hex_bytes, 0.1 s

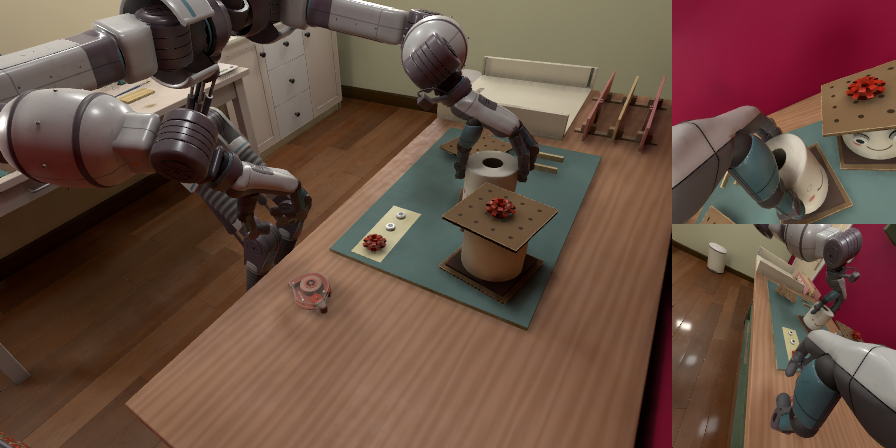R -153 495 629, 0 100 0, 89 0 46, 18, tips 24 31 133, 25 85 135, 9 54 93. L 277 486 761, 8 100 -5, -95 9 31, 99, tips 21 3 153, 30 -116 155, 6 -116 155. Base. Camera 1396, -6 61 79, 100 9 0

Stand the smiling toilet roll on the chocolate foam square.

800800800800800800D968008008008008008008008008008007FF80A8008008004B1800800800800800800800800800800800800
